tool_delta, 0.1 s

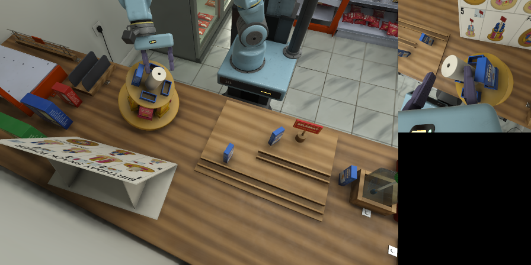R -177 479 478, 5 77 -64, -99 -1 -10, 58. Base. Camera 1604, -6 87 48, 100 7 0

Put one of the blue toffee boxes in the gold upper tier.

R517456534510499491500
